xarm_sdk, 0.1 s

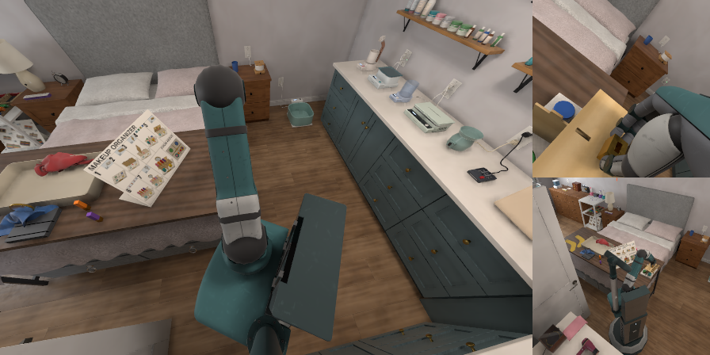R 366 -496 994, 4 4 -100, 43 -90 -2, 21, tips 15 28 124, 21 64 125, 5 64 125. Base. Head -70 55. Camera -35 105 1648, 20 -54 -82, -94 -34 0
arm.set_servo_cartesian([366.2, -496.1, 994.3, -179.1, -3.1, 25.6])
arm.set_gripper_position(190)
arm.move_thumb(15.5, 27.6, 124.5)
arm.move_index(21.1, 63.8, 125.0)
arm.move_middle(4.7, 64.4, 124.8)
base.move(0.0, 0.0, 0.0)
head.move(-70.0, 54.9)

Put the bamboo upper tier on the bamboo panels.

arm.set_servo_cartesian([397.5, -495.7, 989.0, -179.0, -3.1, 28.6])
arm.set_gripper_position(59)
arm.move_thumb(16.8, 39.6, 121.4)
arm.move_index(20.2, 56.5, 122.9)
arm.move_middle(4.0, 60.0, 123.3)
head.move(-69.9, 54.9)
